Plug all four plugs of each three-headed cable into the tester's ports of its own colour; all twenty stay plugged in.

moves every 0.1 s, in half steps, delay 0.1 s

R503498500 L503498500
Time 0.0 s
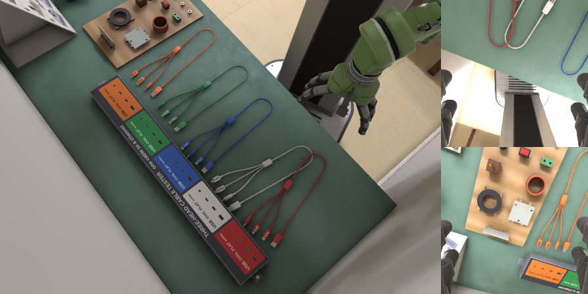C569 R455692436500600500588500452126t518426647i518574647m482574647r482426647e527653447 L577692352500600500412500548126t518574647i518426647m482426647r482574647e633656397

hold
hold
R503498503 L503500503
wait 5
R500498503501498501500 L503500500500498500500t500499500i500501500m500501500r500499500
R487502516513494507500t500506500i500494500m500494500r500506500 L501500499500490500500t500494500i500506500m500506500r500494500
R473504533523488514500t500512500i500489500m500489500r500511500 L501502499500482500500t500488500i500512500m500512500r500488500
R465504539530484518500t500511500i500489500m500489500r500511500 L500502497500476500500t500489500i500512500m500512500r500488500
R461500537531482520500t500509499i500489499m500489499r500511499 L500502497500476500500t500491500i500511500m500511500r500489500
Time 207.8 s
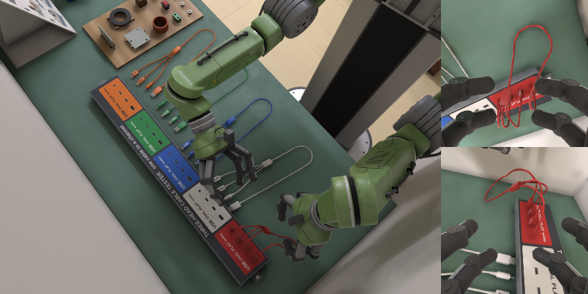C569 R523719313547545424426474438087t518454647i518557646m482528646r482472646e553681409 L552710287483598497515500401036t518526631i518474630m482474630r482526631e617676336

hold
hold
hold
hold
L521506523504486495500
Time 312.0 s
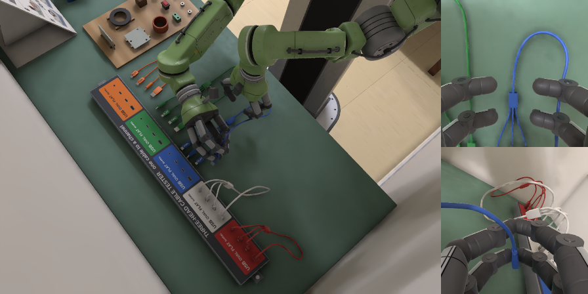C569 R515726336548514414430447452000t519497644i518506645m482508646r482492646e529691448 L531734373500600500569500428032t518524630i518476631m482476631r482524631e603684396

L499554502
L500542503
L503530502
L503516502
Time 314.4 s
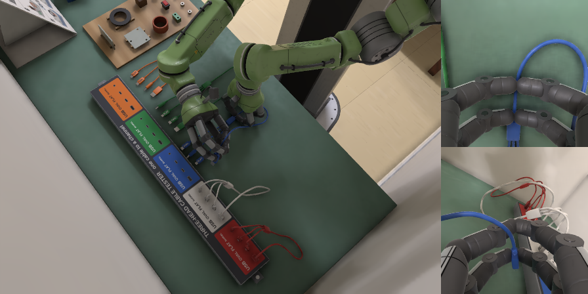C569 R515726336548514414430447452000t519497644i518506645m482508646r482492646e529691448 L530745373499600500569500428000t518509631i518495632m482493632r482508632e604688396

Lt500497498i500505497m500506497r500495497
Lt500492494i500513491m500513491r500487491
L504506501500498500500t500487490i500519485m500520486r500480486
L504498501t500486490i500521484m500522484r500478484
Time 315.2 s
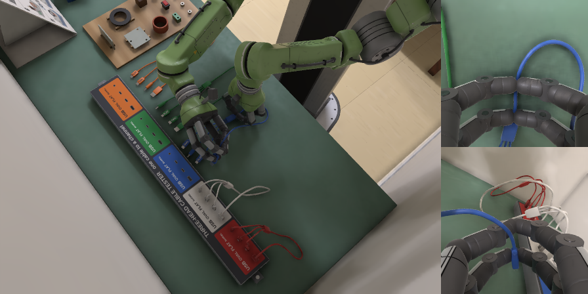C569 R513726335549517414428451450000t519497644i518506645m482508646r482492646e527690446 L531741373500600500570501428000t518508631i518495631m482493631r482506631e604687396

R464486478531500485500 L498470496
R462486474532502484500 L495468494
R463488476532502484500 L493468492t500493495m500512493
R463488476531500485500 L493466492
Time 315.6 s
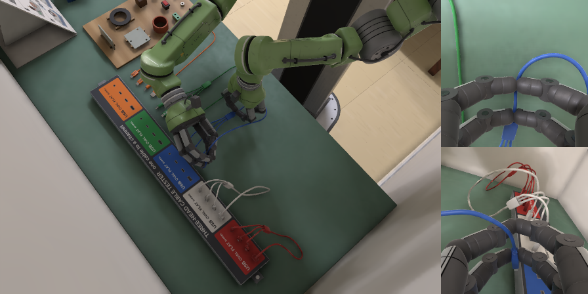C569 R505724330551529419424472442000t519497644i518506645m482508646r482492646e521686439 L529735371500600500570501428000t518508631i518495632m482493632r482507632e602684395

R463488476531500485500 L492464491
R462490474529502484500 L492464491
R465494474529502484500 L492466491
R477500473527500487500 L492466491
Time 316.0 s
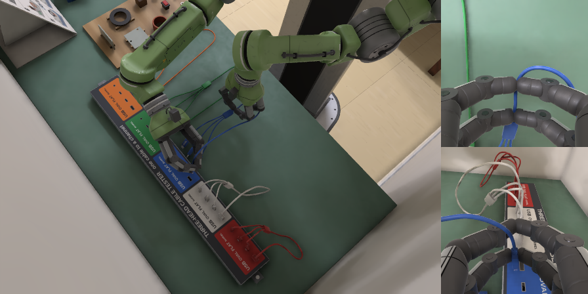C569 R497722325555539426421494438000t519497644i518506645m482508646r482492646e512679428 L527728369500600500570501428000t518508631i518495632m482493632r482507632e599682394

R495508474518500493500 L493466490
R506510482508500496500 L495472494
R508506493503502500500 L498484499
hold
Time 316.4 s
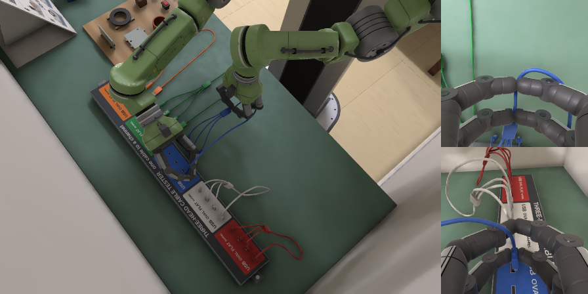C569 R497724321556543429421502438000t519497644i518506645m482508646r482492646e508676423 L526723368500600500570500428000t518508631i518495632m482493632r482507632e597679393

hold
hold
hold
L503500500
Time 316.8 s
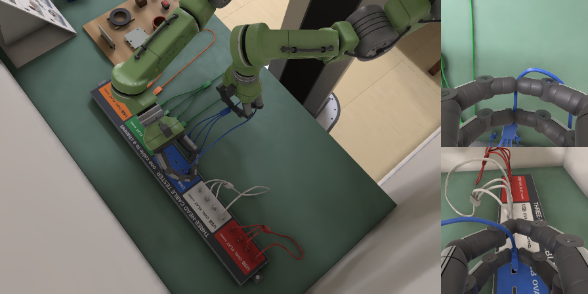C569 R497724321556543429421502439000t519497644i518506645m482508646r482492646e509676423 L526723368500600500570500428000t518508631i518495632m482493632r482507632e597679393

hold
hold
hold
R505504504
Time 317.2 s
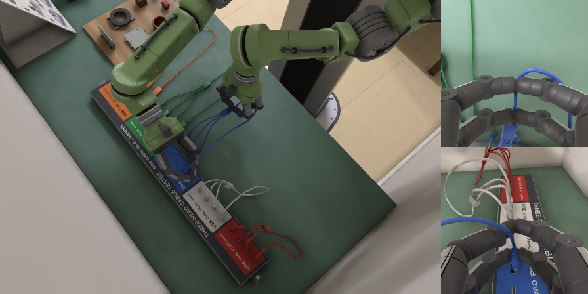C569 R497724321556543429421501439000t519497644i518506645m482508646r482492646e509676423 L526723368500600500570500428000t518508631i518495632m482493632r482507632e597679393

R508508506497500500500
hold
hold
hold
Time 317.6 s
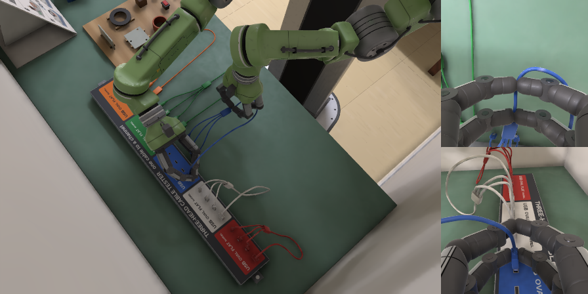C569 R498725321556542429421501439000t519497644i518506645m482508646r482492646e509677424 L526723368500600500570500428000t518508631i518495632m482493632r482507632e597679393

hold
hold
hold
R503500502
hold
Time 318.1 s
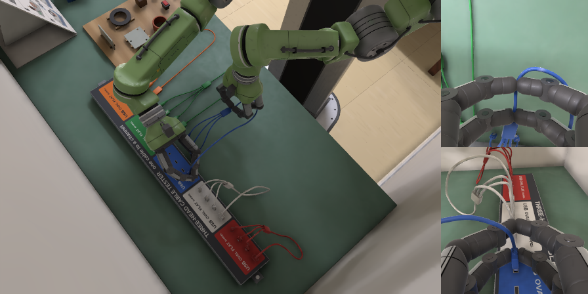C569 R498725321556542429421501439000t519497644i518506645m482508646r482492646e509677424 L526723368500600500570500428000t518508631i518495632m482493632r482507632e597679393

hold
hold
hold
hold
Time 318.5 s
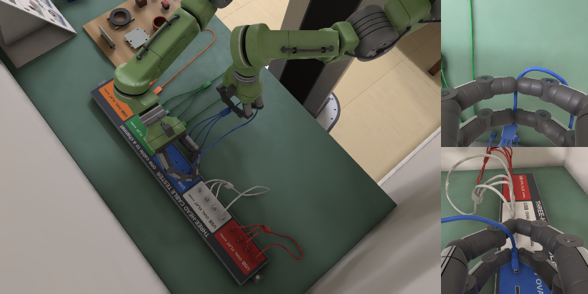C569 R498726321556542429421501439000t519497644i518506645m482508646r482492646e509677424 L526723368500600500570500428000t518508631i518495632m482493632r482507632e597679393

hold
R500498500
R500500500
R502504501
R502506501
R502508501
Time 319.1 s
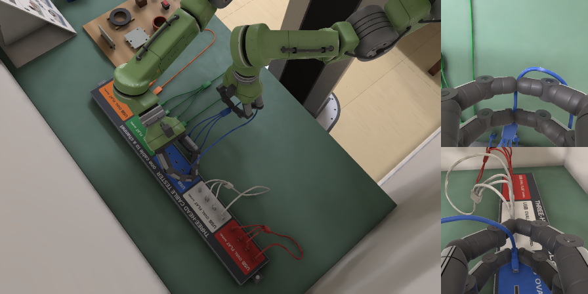C569 R498726321556542429421501439000t519497644i518506645m482508646r482492646e509677424 L526723368500600500570500428000t518508631i518495632m482493632r482507632e597679393

R503508502
R503508502
R503508502
hold
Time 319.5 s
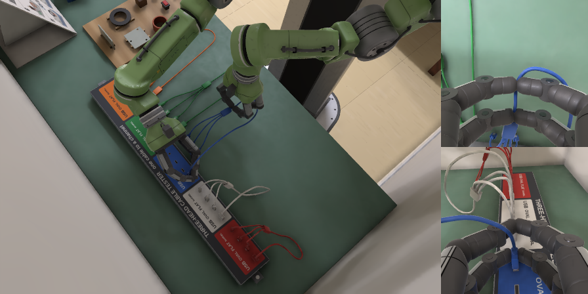C569 R498727321556542428421500439000t519497644i518506645m482508646r482492646e509677424 L526723368500600500570500428000t518508631i518495632m482493632r482507632e597679393

hold
R503512502
R503516502
R505518504
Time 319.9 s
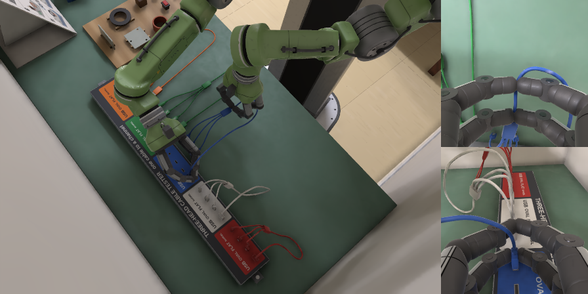C569 R498728321556542428421500439000t519497644i518506645m482508646r482492646e509677423 L526723368500600500570500428000t518508631i518495632m482493632r482507632e597679393

R504522505
R504524505
R504524505
hold
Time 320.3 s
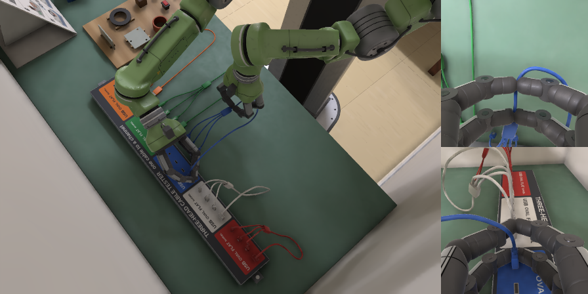C569 R498729321556542428421500439000t519497644i518506645m482508646r482492645e508678423 L526723368500600500570500428000t518508631i518495632m482493632r482507632e597679393

Rr500554445
hold
hold
R503508502
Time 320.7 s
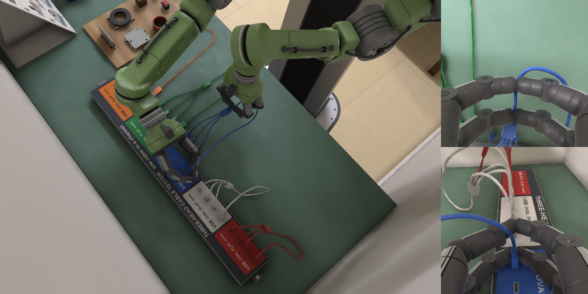C569 R498729321556542428421500439000t519497644i518506645m482508646r482492645e508678423 L526723368500600500570500428000t518508631i518495632m482493632r482507632e597679393

R503502502
R502500501
hold
hold
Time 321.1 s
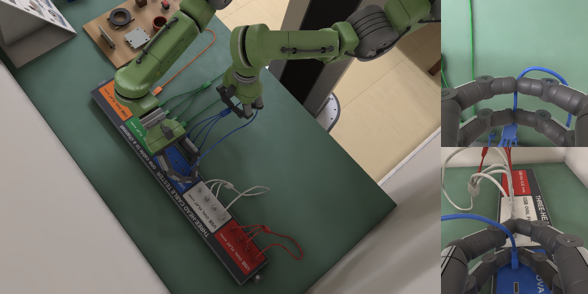C569 R498729321556542429421501439000t519497644i518506645m482508646r482492646e509678423 L526723368500600500570500428000t518508631i518495632m482493632r482507632e597679393

Rt500517489i500464473m500461471r500539472
Rt500482502i500502498m500497495r500504495
Rt500469503i500522505m500511498r500489498
Rt500468503m500511498r500489498
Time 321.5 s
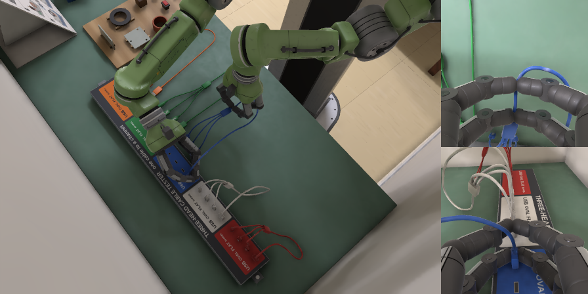C569 R498729321556542429421501439007t519483646i518506645m482511645r482489644e509678423 L526723368500600500570500428000t518508631i518495632m482493632r482507632e597679393

Rt500471500i500526506m500512497r500489497
Ri500522501m500517501r500483501
R503498502t500491499i500520499m500511503r500489503
Ri500520498m500506504r500493504
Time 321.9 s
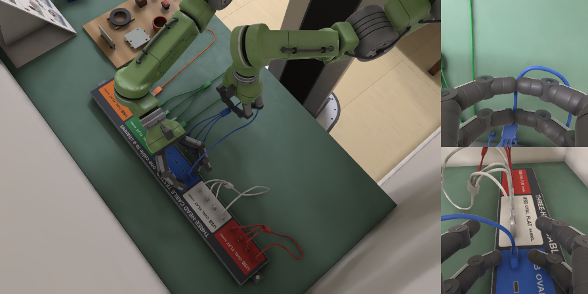C569 R498729321556542429421501439066t519455646i518537650m482527645r482473644e509678423 L526723368500600500570500428000t518508631i518495632m482493632r482507632e597679393

Ri500520496
Rr500501501
Ri500509498
hold
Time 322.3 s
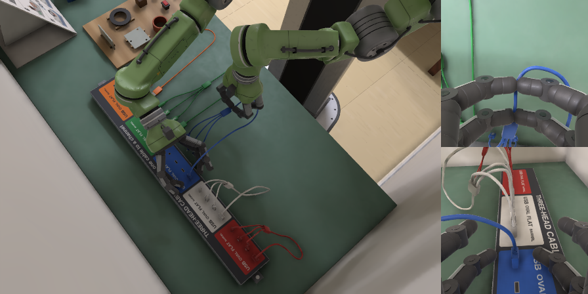C569 R498729321556542429421501439086t519454647i518556647m482528647r482472646e509678423 L526723368500600500570500428000t518508631i518495632m482493632r482507632e597679393

R499496504 L500494500499500502500
R489488519 L494464495492500507500
R477480535 L485430487488500513500
R467472548 L476418472487504515500
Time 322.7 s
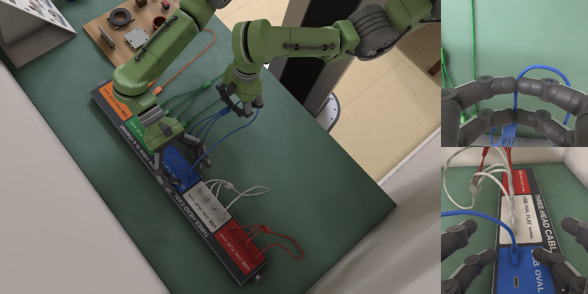C569 R495727325556543429421501439087t519454647i518557647m482528647r482472646e509678426 L524716366495600496570500428000t518508631i518495632m482493632r482507632e597677393

R460466555 L469428458488510513500
R457464558 L463456436492518507500
R455466558500500500500 L458480419498526503500
R446470550500504500500 L456496415499526502500t500492495i500512492m500513492r500488492
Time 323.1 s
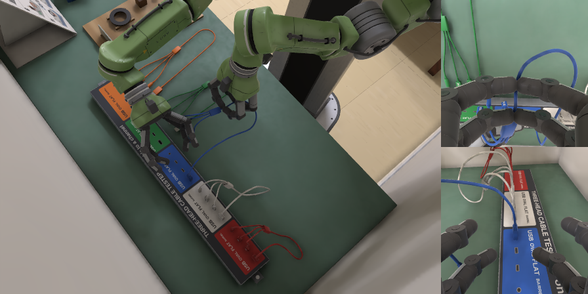C569 R486721336555543428421500439087t519454647i518557647m482528647r482472646e507677432 L517706354489599492561500420000t518508631i518495632m482493632r482507632e589672388

R437476538500508500500 L456502418499524502500t500491494i500514491m500515491r500486491
R429490515500514500500 L460506426499520502500t500489493i500516489m500516489r500484489e456478458
R425502494500520500500 L463508433499520502500t500488492i500518487m500518487r500482487
R424508482499524502500 L463510436499518502500t500487491i500519486m500520486r500481486
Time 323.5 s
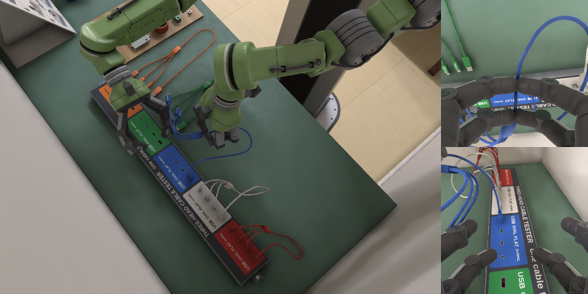C569 R471718340548542423415501447087t519454647i518557647m482528647r482472646e502675433 L508707338488599494547501412000t518508631i518495631m482493632r482506632e579668379

R430510481499524502500 L465510440499516502500t500486490i500521484m500522484r500479484
R455506487 L478506462498510503500
hold
R503498500502502501500 Lt500487491i500519486m500519486r500481486
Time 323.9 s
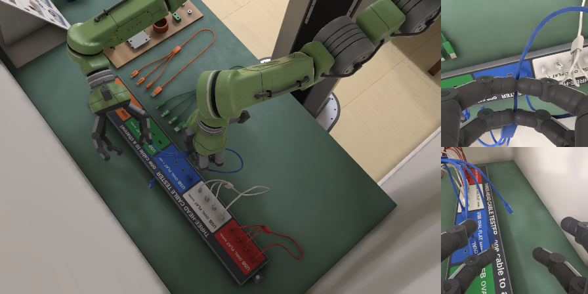C569 R461720336540542419410500456087t519454647i518557647m482528647r482472646e497674431 L502709329487599495540500408000t518508631i518495631m482493631r482506632e575666373

L505496504t500491494i500514491m500514491r500486491
Lt500493495i500511493m500511493r500489493
hold
L501502498
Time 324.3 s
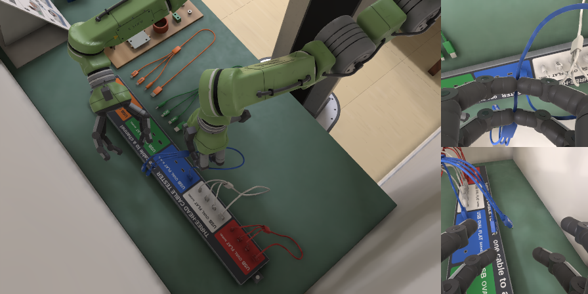C569 R461720337539543419410500457087t519454647i518557647m482528647r482472646e498674431 L503709330486599494540500408000t518509631i518495632m482493632r482507632e575666373

Lm500512493
R503498500
hold
hold
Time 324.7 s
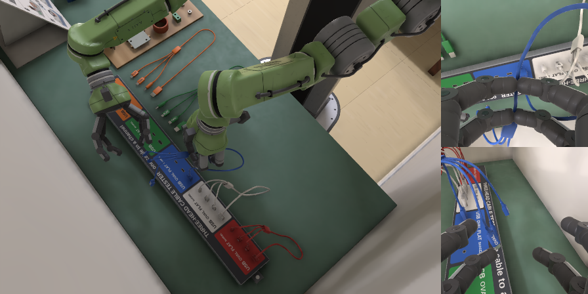C569 R461720336539543419410500457087t519454647i518557647m482528647r482472646e498674431 L502709329486599494540500408000t518509631i518495632m482493632r482507632e575666373

hold
hold
hold
hold
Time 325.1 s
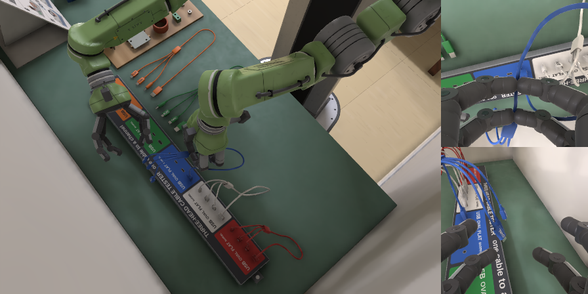C569 R461720336539543419410500457087t519454647i518557647m482528647r482472646e498674431 L502709329486599494540500408000t518509631i518495632m482493632r482507632e575666373

hold
hold
hold
hold
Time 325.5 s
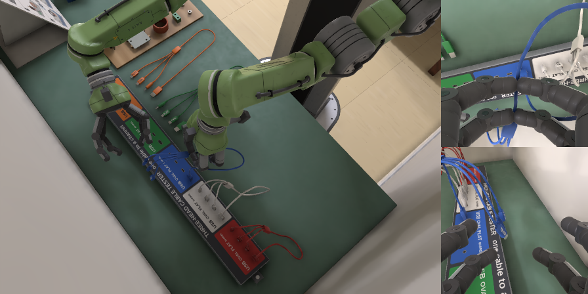C569 R461720336539543419410500457087t519454647i518557647m482528647r482472646e498674431 L502709329486599494540500408000t518509631i518495632m482493632r482507632e575666373

hold
hold
R516500499496510509500t500506500i500495500m500496500r500504500
R530500497490520517500t500511500i500489500
